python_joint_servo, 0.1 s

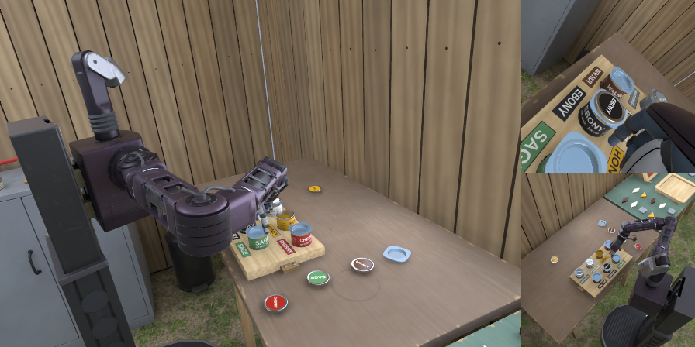R joints 98 96 -103 130 112 -59 -46, 316 -257 914, 0 0 -100, 32 95 0, 47, tips 13 -2 104, 13 80 105, 5 37 62, -8 34 55, -18 33 50. Torso joints 606. Base. Camera -130 -945 1374, 52 77 -36, 79 -59 -12
arm.servo_j([1.706, 1.681, -1.795, 2.262, 1.954, -1.024, -0.804])
arm.gripper.move(0.047)
arm.move_thumb(0.013, -0.002, 0.104)
arm.move_index(0.013, 0.080, 0.105)
arm.move_middle(0.005, 0.037, 0.062)
arm.move_ring(-0.008, 0.034, 0.055)
arm.move_little(-0.018, 0.033, 0.050)
torso.move(0.606)
base.move(0.000, 0.000, 0.000)

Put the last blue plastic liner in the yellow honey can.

arm.servo_j([1.702, 1.672, -1.771, 2.117, 1.963, -1.028, -0.783])
arm.move_thumb(0.013, -0.001, 0.104)
arm.move_middle(0.005, 0.037, 0.063)
arm.move_little(-0.018, 0.033, 0.049)
